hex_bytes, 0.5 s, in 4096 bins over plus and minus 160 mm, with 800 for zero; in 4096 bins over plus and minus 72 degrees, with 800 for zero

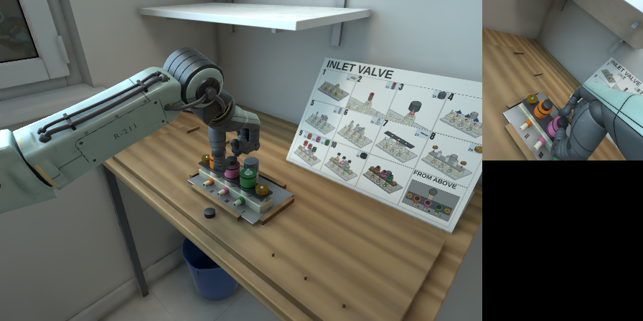R -26 344 563, 2 100 4, 48 -5 88, 17, tips 22 31 129, 23 82 130, 8 53 87, -13 49 77. Base. Camera 448, -1 52 86, 100 2 0

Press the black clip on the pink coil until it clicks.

7E97FA765849800800E9C80C8317F28167B97FD80080081B800800800800800800
